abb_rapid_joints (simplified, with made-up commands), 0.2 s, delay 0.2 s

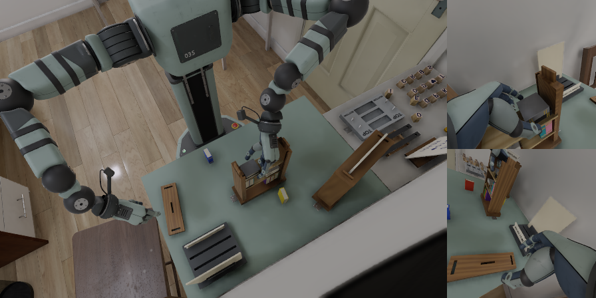R joints 134 75 21 97 27 -31 -90, 440 -362 140, -17 26 -95, 82 58 1, 37, tips 13 5 105, 13 73 105, 5 36 62, -9 34 55. L joints 103 30 66 115 32 30 -5, 497 -24 194, -1 -57 -82, -100 1 1, 38, tips 13 -5 105, 13 -73 105, 5 -37 59, -8 -35 52. Torso joints 765. Base. Camera 747 -186 891, -44 14 -89, 46 88 -9
T_ROB_R: MoveAbsJ [133.9,74.9,21.4,96.9,27.5,-30.9,-89.8], v10, fine, tool0;
T_ROB_R: g_MoveTo 37.0;
T_ROB_R: Set_thumb [12.9,5.1,104.6];
T_ROB_R: Set_index [12.9,73.1,105.0];
T_ROB_R: Set_middle [5.1,36.2,62.1];
T_ROB_R: Set_ring [-8.5,33.6,55.5];
T_ROB_L: MoveAbsJ [102.6,29.8,66.4,115.1,32.1,30.4,-4.8], v10, fine, tool0;
T_ROB_L: g_MoveTo 37.8;
T_ROB_L: Set_thumb [13.2,-4.9,104.8];
T_ROB_L: Set_index [13.0,-73.3,105.3];
T_ROB_L: Set_middle [5.2,-37.4,58.8];
T_ROB_L: Set_ring [-8.2,-35.1,52.2];
Set_torso [765.4];
Set_base [0.0,0.0,0.0];

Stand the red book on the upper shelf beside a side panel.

T_ROB_R: MoveAbsJ [133.8,76.0,21.9,101.7,26.3,-25.9,-88.0], v100, fine, tool0;
T_ROB_R: g_MoveTo 37.2;
T_ROB_R: Set_thumb [12.9,5.4,104.6];
T_ROB_R: Set_index [12.9,73.3,105.0];
T_ROB_R: Set_middle [5.1,36.2,62.2];
T_ROB_R: Set_ring [-8.5,33.6,55.6];
T_ROB_L: MoveAbsJ [105.5,31.4,67.2,116.6,34.0,28.0,-3.5], v100, fine, tool0;
T_ROB_L: g_MoveTo 38.4;
T_ROB_L: Set_thumb [13.0,-4.6,104.7];
T_ROB_L: Set_index [13.1,-73.7,105.3];
T_ROB_L: Set_middle [5.2,-36.8,61.6];
T_ROB_L: Set_ring [-8.2,-34.1,54.5];
Set_base [0.0,-0.1,0.0];
